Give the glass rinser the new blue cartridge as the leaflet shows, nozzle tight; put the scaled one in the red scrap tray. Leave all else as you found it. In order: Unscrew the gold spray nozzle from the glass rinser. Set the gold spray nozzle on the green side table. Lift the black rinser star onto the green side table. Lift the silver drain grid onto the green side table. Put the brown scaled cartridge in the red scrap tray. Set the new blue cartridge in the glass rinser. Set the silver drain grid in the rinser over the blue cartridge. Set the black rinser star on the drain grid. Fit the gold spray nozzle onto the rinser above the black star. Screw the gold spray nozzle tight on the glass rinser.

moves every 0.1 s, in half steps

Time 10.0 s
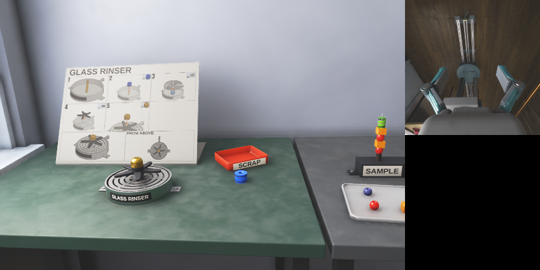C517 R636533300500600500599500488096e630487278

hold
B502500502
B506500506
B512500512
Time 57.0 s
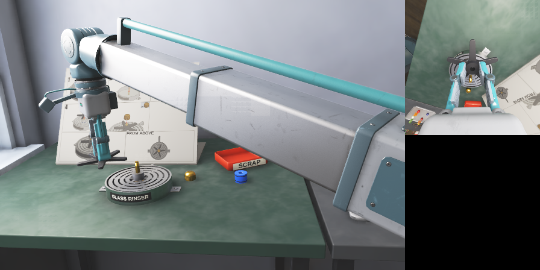C517 R435563436501600500448500585028e456511421

R395562452
R419588463
R450598475
R474592487500500503500
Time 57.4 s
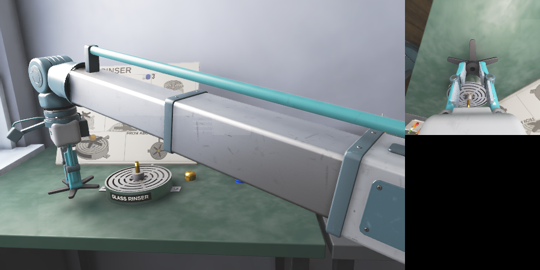C517 R422577430501600500448500585028e441522415

R489570494
R497550497499500502518
R498526499500500500500
R500512500
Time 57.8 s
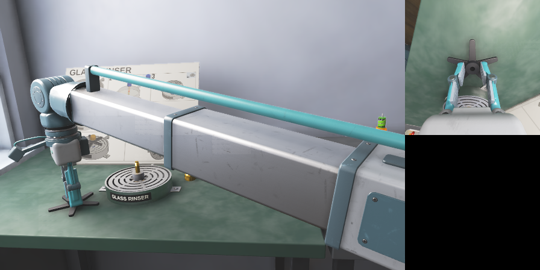C517 R421585429500600500448500585034e441531415

hold
hold
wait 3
R500480500
R502460501
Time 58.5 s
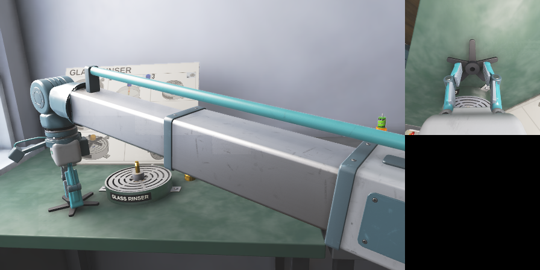C517 R421585429500600500448500585046e441531415

R506432502
R513416506
R533406516
R558408526
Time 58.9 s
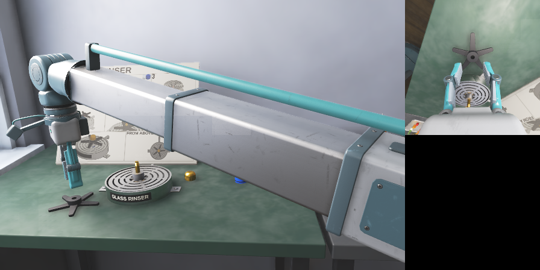C517 R423572430500600500448500585046e443519415

R588430540
R606458550
R617484553
R615500554
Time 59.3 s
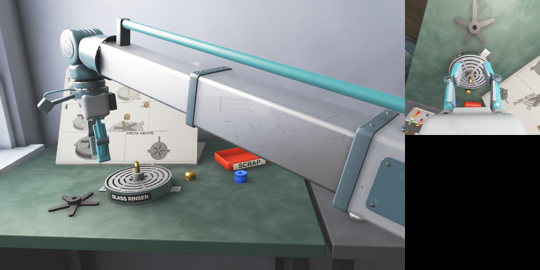C517 R439562438500600500448500585046e458511422

R600518545
R576534536
R545556521
R520570511
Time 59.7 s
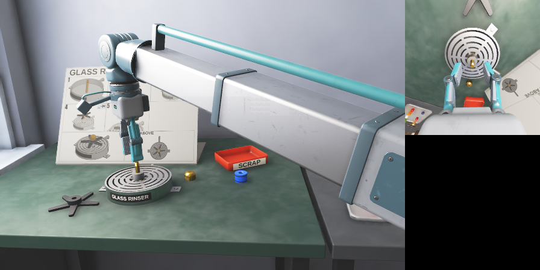C517 R453566444500600500448500585046e471515427

R506570502
R500558500
R500536500
R500516500
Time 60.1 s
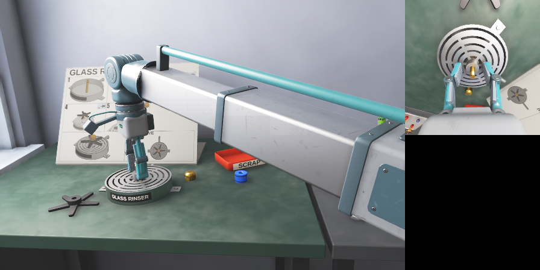C517 R455577445500600500448500585046e472525427

hold
R500502500500500500460
R500502500500500500460
R500500500500500500460
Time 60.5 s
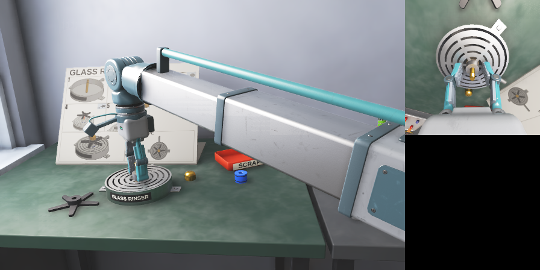C517 R455578445500600500448500585041e472525427

R500500500500500500460
R500500500500500500469
hold
hold
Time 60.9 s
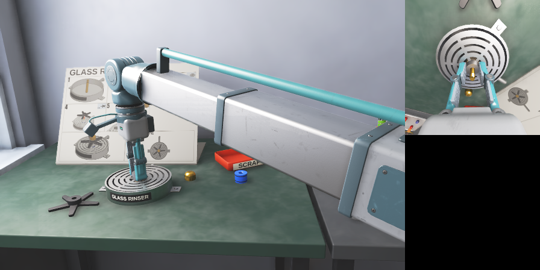C517 R455578445500600500448500585026e472525427

hold
R500480500
R500458500
R500432500
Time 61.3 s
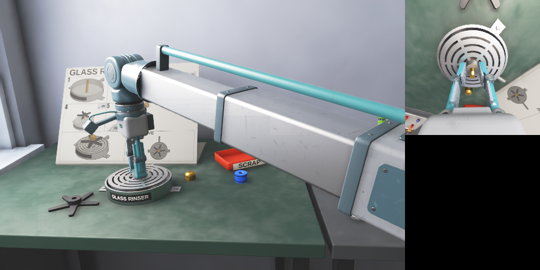C517 R455576445500600500448500585026e472523427

R503418497
R515426484
R534446471
R559470450
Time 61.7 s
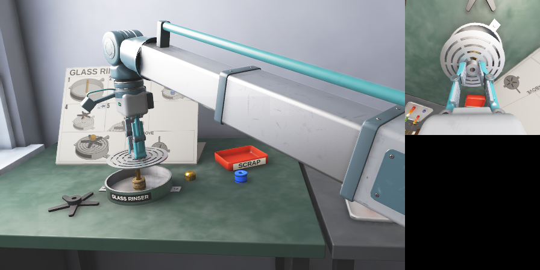C517 R457563443500600500448500585026e474512425

R575486435
R588496422
R594506419
R591524422
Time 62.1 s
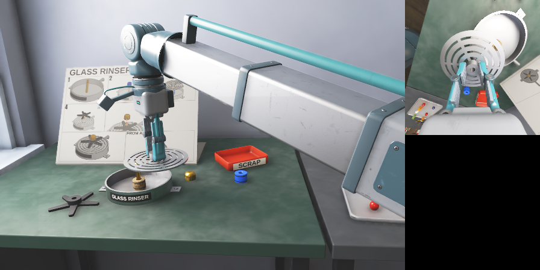C517 R470562430500600500448500585026e487512413

R583544428
R568570441
R549586458
R530588475
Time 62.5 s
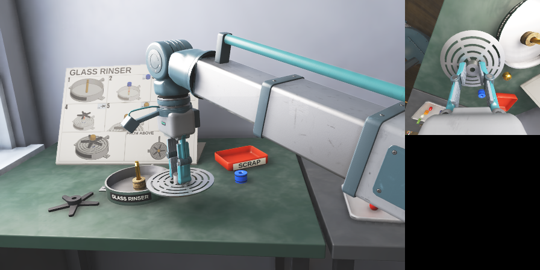C517 R483572420500600500448500585026e499521402

R516578487
R507562495
R501546498500500500520
R500526500
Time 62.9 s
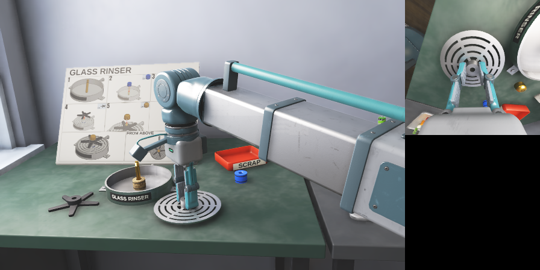C517 R485584418500600500448500585026e502531400

R500512500
hold
hold
hold
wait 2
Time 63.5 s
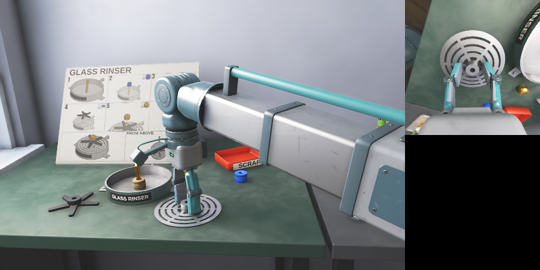C517 R485586418500600500448500585046e502532400

R500478500
R500456500
R495428503
R488412511
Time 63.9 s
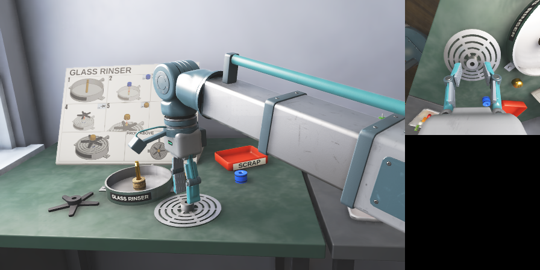C517 R484578418500600500448500585046e501527400

R466404529
R443408549
R418432570
R405460583
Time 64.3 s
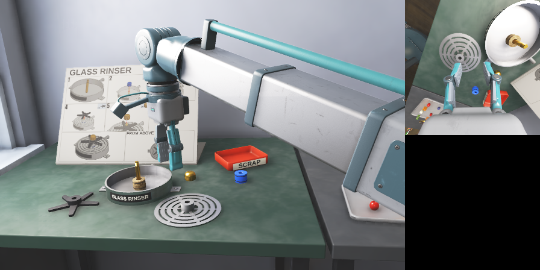C517 R475563427500600500448500585046e493514408

R397486589
R397500589
R410518577
R431534560
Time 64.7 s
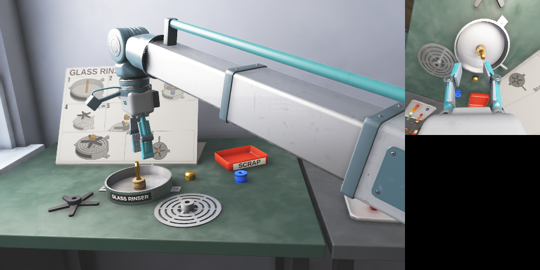C517 R458564441501600500448501585046e476512423

R460556534
R480570515
R495580503
R500578500
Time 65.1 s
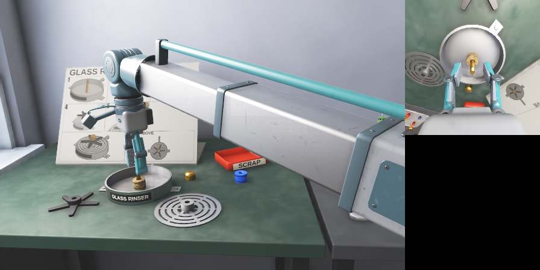C517 R454576445500600500448500585046e472521427

R500568500
R500552500
R500532500
hold
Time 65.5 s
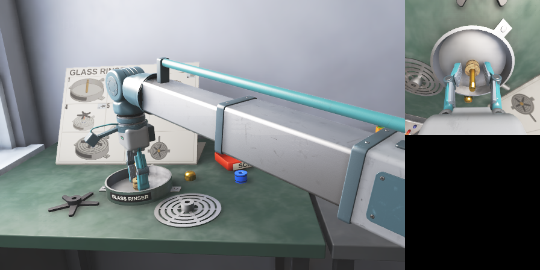C517 R455584445500600500448500585046e472530427

hold
R500500500500500500460
R500500500500500500460
R500500500500500500460
hold
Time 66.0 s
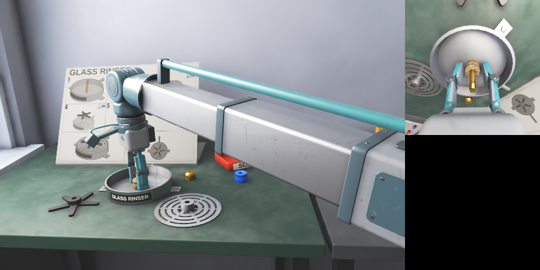C517 R455584445500600500448500585034e472531427

R500500500500500500460
hold
hold
hold
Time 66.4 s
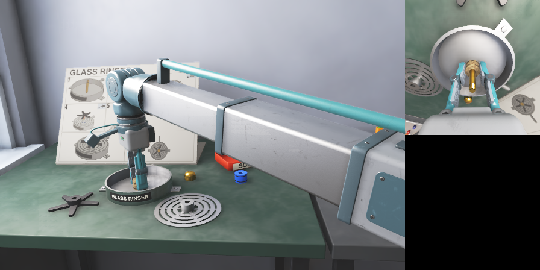C517 R455584445500600500448500585028e472531427

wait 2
R500486500
R500470500
R500454500
R500438500
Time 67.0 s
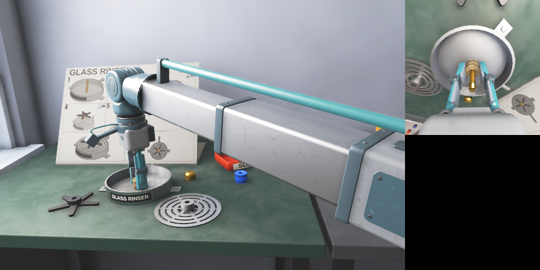C517 R455583445501600499448501585028e472530427

R500422500
R500416500
R500418500
R500396500
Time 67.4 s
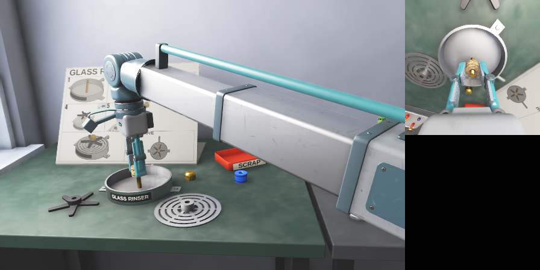C517 R455575445501600499448501585028e472523427

R500396500
R504400501
R520418511
R542440524
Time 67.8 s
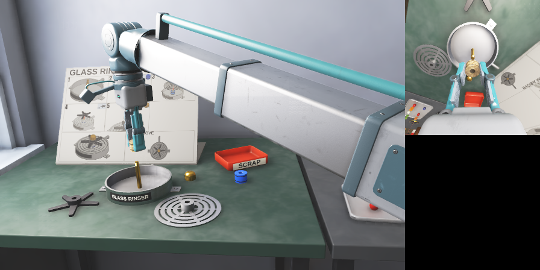C517 R456559445500600500448500585028e472510427

R572500545
R600512557
R618514567
R623504571
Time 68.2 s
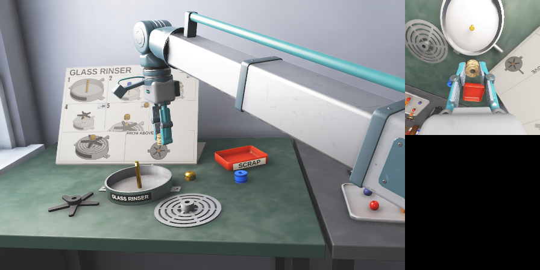C517 R473560455500600500448500585028e486509435

R624500572
R624500572
R624500572
R624504572
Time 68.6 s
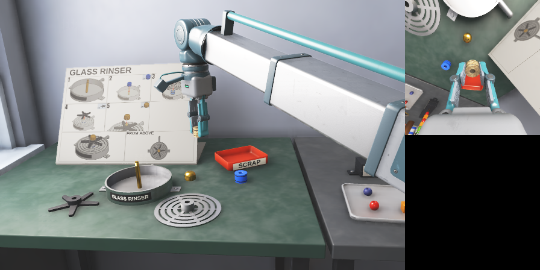C517 R494560467500600500448500585028e504509445

R623516571
R617532568
R599556559
R579574546
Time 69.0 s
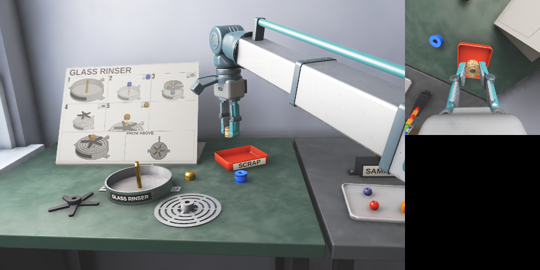C517 R513566478500600500448500585028e522514455

R549578529
R527568514
R509542505
R504522501
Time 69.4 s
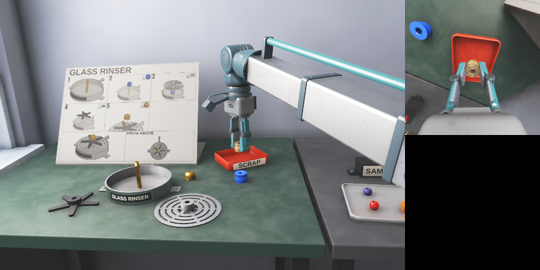C517 R518577481500600500448500585028e528524458

hold
hold
hold
R500514500
R500530500
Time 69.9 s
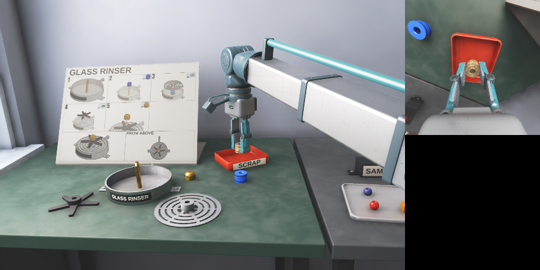C517 R518578481500600500448500585028e528525458

R500542500
R500542500500500500514
R500528500
hold
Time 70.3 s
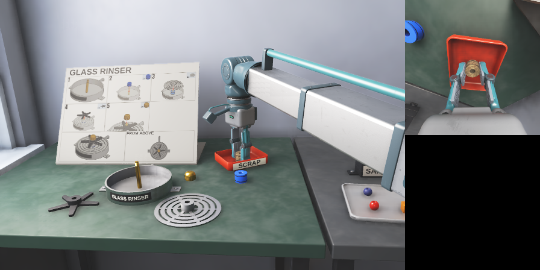C517 R518585481500600500448500585029e528531458

hold
hold
hold
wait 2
R500490500500500500504
